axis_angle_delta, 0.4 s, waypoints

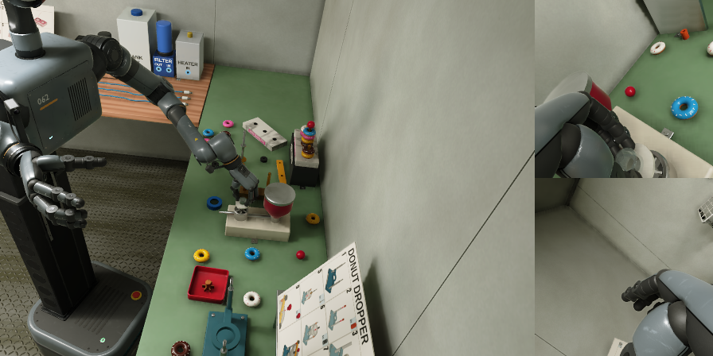R 489 -322 663, 93 37 -3, 37 -93 1, 96, tips 17 -13 122, 29 106 123, 6 107 125, -18 107 121. L 564 266 140, 1 0 -100, -100 4 -1, 20, tips 17 -25 123, 25 -62 125, 6 -60 124, -13 -42 57. Base. Camera 912 -717 1171, -20 73 -66, 92 36 12

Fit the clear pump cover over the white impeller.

right position: 0.0 0.0 0.0
left position: -0.1 -0.4 -0.8; gripper: 0.5; thumb: 0.1 -1.3 -0.3; index: -0.1 0.7 -0.2; middle: 0.0 0.6 -0.3; ring: 0.0 0.1 0.1
base: 0.0 0.0 0.0
